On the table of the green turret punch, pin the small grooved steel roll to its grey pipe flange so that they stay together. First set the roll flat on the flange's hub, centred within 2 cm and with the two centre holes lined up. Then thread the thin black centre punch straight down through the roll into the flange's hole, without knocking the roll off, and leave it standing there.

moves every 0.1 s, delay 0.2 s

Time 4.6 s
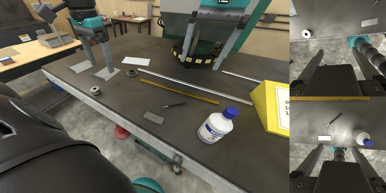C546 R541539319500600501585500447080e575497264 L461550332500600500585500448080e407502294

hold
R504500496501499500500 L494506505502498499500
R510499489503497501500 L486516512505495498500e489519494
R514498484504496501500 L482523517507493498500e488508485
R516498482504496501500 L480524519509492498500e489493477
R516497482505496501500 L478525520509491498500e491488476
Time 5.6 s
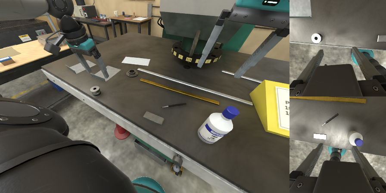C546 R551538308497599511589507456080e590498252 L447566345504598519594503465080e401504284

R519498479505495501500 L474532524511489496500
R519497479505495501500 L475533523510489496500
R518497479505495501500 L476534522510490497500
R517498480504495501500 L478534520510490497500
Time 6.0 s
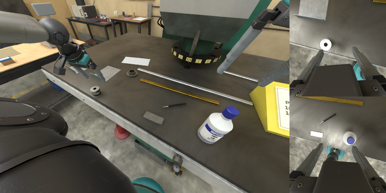C546 R559537299494598519592513464080e601501240 L436580355505594535598502481080e399503279

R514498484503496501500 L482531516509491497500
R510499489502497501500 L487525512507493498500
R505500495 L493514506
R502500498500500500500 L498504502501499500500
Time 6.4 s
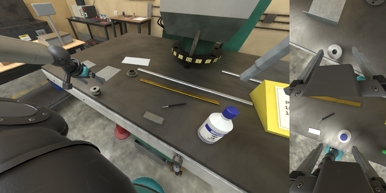C546 R566535291491596525594516471080e607505228 L427594363503588548600500494080e399507282

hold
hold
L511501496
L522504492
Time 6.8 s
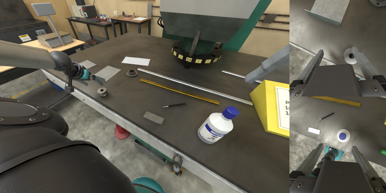C546 R567535290491596525594517472080e608506225 L425596364502587550600500496080e399509283

L525511492
L521517493500500500495
L512522496
L504523499500500500490
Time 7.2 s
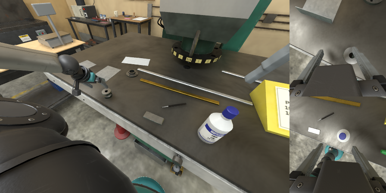C546 R567535290491596525594517472080e608506226 L434600361502587550600500496080e399511285

L500527497
R499501504 L496531498497499502471
L496532498
R499501505 L497503504499500501507
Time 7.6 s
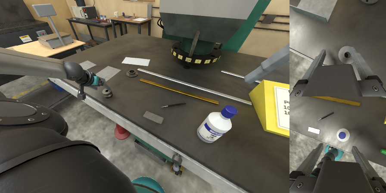C546 R567536290491596526594517472080e608506227 L437602363506584554600496496062e399514288

hold
L496503505
hold
hold
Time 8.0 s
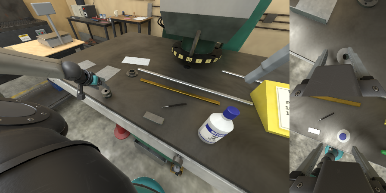C546 R567536290491596525594516472080e608506225 L437602362508584554600494496059e400513285

hold
L503495498498500502507
L508489496497500504514
L515490494497500505500
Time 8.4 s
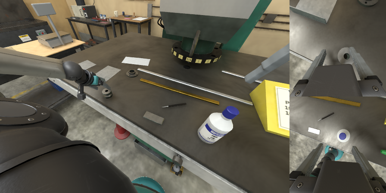C546 R567535290491596525594517472080e608506226 L438602362506584553600495496065e399513286

L517496491497499505500
L511499494
L504500499
hold
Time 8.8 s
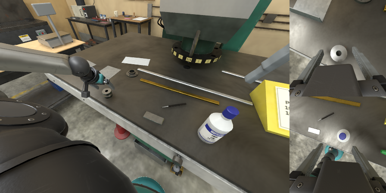C546 R567536290491596525594517472080e608506225 L444599359501587550600501497079e400515288

hold
L499514500
L499527500500500500488
L499528500
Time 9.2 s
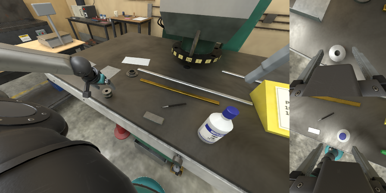C546 R567536290491596525594517472080e608506225 L444599359500587550600501497079e400515289

L499520500
L500511499
hold
hold
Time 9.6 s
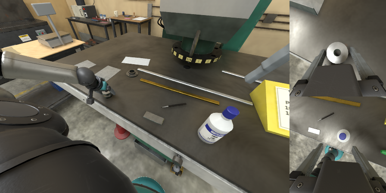C546 R567536290491596525594517472080e608506225 L444610359500587550600502497067e401520292

L500500500500500499471
hold
hold
hold
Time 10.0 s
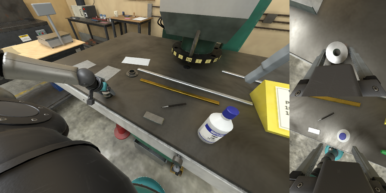C546 R567536290491596525594517472080e608506225 L444610359501587550600501496058e401520292

hold
hold
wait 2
L507490510500500500500
L513480522500500501500
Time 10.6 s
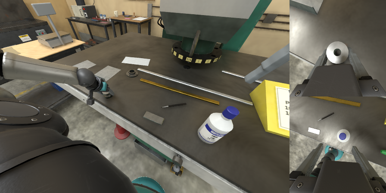C546 R567536290491596525594517472080e608506225 L444610359501587550600501497051e401520292

L519476535
L523479540
L525485543
L525490545501500499500
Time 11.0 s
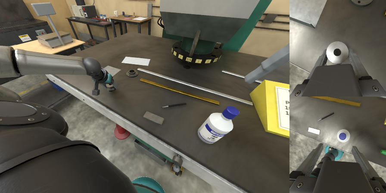C546 R567536290491596525594517472080e608506225 L450604370500587549600502497051e403524296

L525493545
L525493545e535523528
L526494545
L526494545
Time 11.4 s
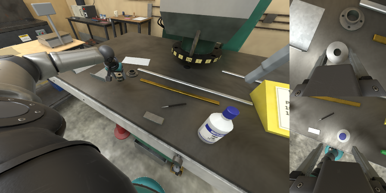C546 R567536290491596525594517472080e608506225 L461600389501587549600501497051e414538307

L524497542
L521500539501500499500
L517502532
L513502525
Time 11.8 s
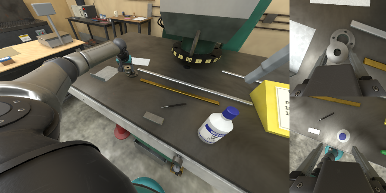C546 R567536290491596525594517472080e608506225 L472599407501588548600501496051e434546319

L507500514
L502499505
hold
L499498500
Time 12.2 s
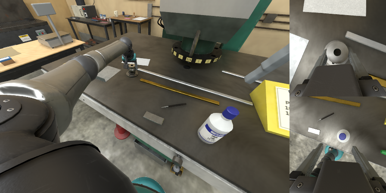C546 R567536290491596525594517472080e608506225 L476601416501587548600500496051e449546324

hold
hold
L498503499
L497506499
L497506499
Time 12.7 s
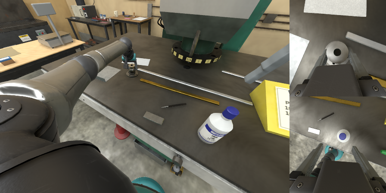C546 R567536290491596525594517472080e608506225 L476601416501587549600500496051e449546324

L499505500500500500517
hold
hold
hold
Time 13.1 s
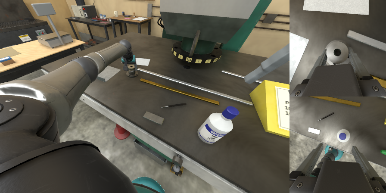C546 R567536290491596525594517472080e608506226 L475604416501587549600501496058e449547324

hold
hold
hold
L500485500
L503469498500499500497
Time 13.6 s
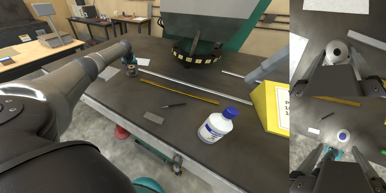C546 R567536290491596525594517472080e608506225 L475604416501587549600501496068e449547324

L512468487499490499500
L521479475497481499496
L530490467497476498500
L533499464497475498496e513503501
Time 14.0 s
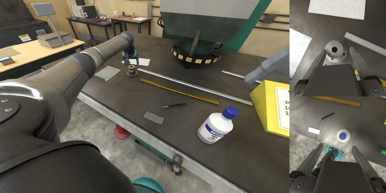C546 R567536290491596525594517472080e608506225 L479593412497588548600500506062e447545325

L533503462497475498500e519504502
L534503461497475497496e524506502
L535504461497475497500e528507501
R500500500 L535503461497474497496
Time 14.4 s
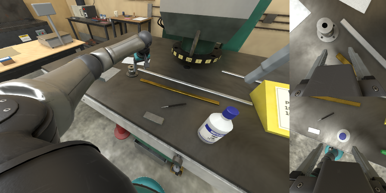C546 R567536290491596525594517472080e608506225 L493592397483589542591497542054e453546325

L535502461497474497500
L535503461497475498496
L534504461497475498500
L535504461497475497496e536503494
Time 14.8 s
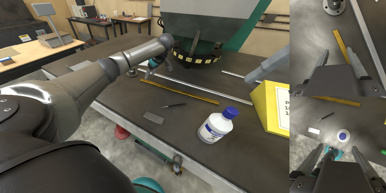C546 R567536290491596525594517472080e608506225 L509593380473591531568495573046e466549325

L535506460497475497500e533500493
L535509461497475498496e533497492
L535513462497474498500e532497490
L535516462498474497496e531502488
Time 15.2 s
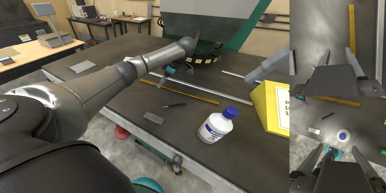C546 R567536290491596525594517472080e608506225 L524595362468593516537496593038e482550323

L534517463498476497500
L531517466497477498500
L527515471498480498500
L522512477499485498500
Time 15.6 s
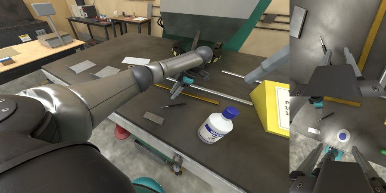C546 R567536290491596525594517472080e608506226 L539602346468595502500498600034e495551317

L512506488499491499500
L504502496
hold
hold
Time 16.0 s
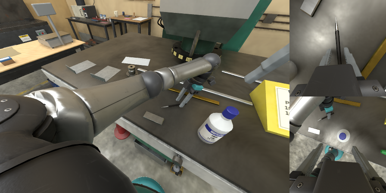C546 R567536290491596525594517472080e608506226 L546606339470595494481500598034e504553312

L498505502500501499500
L497511502500501499490
L497512502500501499500
L499509501
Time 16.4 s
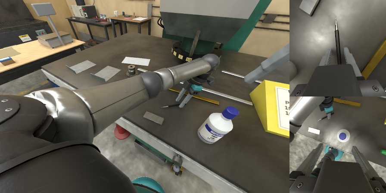C546 R567536290491596525594517472080e608506226 L546608339471596494482500598034e503553312

L500505500
hold
L500501500500500500476
hold
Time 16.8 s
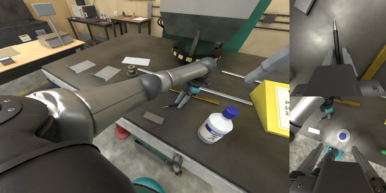C546 R567536290491596525594517472080e608506226 L546611339472596495482500598024e502555312

hold
hold
hold
hold
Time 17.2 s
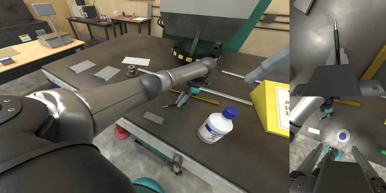C546 R567536290491596525594517472080e608506226 L546611339472596495482500598010e502555312

L496486506501500496500
L492471512502500491500
L487463520502500486500e463497521
L484462524503500484500
L481465528503500482500
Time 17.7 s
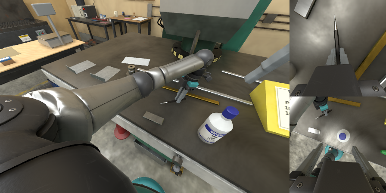C546 R567536290491596525594517472080e608506225 L544603342481598497483500598010e497555315

L477471531503500480500
L474474533504500479500
L473475533504500479500
L472477532504498479500
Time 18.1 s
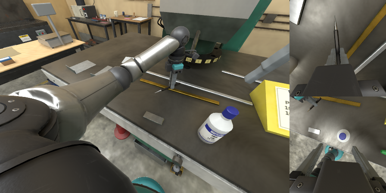C546 R567536290491596525594517472080e608506225 L535589355509600501483500598010e477555322

L471478533504496479500e456501498
L470478534505494480500
L469479533505492480500
L468481533506489480500
